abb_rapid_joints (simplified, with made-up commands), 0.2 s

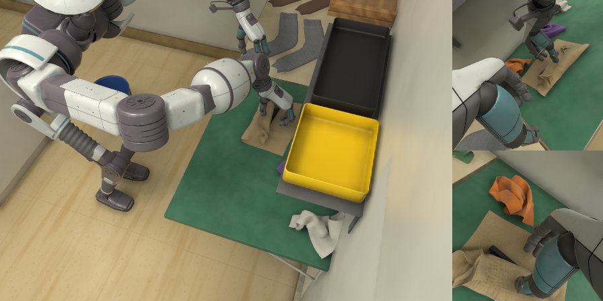R joints 141 18 -111 95 74 -66 83, 799 84 844, -14 1 -99, 99 0 -14, 50, tips 22 23 153, 30 93 155, 6 93 155. L joints 135 75 -91 126 79 -61 30, 651 270 937, 1 -1 -100, -90 44 -1, 49, tips 22 -23 153, 30 -93 155, 6 -93 155. Torso joints 284. Base. Camera 931 -805 1918, -19 53 -83, 95 32 -1
T_ROB_R: MoveAbsJ [141.4,18.5,-111.5,95.0,74.0,-65.8,82.8], v10, fine, tool0;
T_ROB_R: g_MoveTo 50.1;
T_ROB_R: Set_thumb [21.6,22.7,153.3];
T_ROB_R: Set_index [29.5,92.8,154.8];
T_ROB_R: Set_middle [5.8,93.5,154.6];
T_ROB_L: MoveAbsJ [134.9,75.0,-90.7,126.4,79.1,-61.4,29.6], v10, fine, tool0;
T_ROB_L: g_MoveTo 49.4;
T_ROB_L: Set_thumb [21.6,-23.2,152.9];
T_ROB_L: Set_index [29.8,-92.9,154.5];
T_ROB_L: Set_middle [5.7,-93.2,154.5];
Set_torso [284.3];
Set_base [0.0,0.0,0.0];

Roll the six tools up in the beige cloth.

T_ROB_R: MoveAbsJ [141.7,18.2,-112.4,95.0,74.1,-65.1,83.2], v30, fine, tool0;
T_ROB_R: g_MoveTo 49.8;
T_ROB_R: Set_thumb [21.5,23.0,153.3];
T_ROB_R: Set_index [29.5,92.6,154.8];
T_ROB_R: Set_middle [5.9,93.4,154.7];
T_ROB_L: MoveAbsJ [135.0,75.0,-90.7,126.5,79.2,-61.5,29.5], v10, fine, tool0;
T_ROB_L: g_MoveTo 49.7;
T_ROB_L: Set_thumb [21.8,-22.9,152.9];
T_ROB_L: Set_index [29.7,-92.2,154.5];
Set_base [0.2,0.1,0.0];
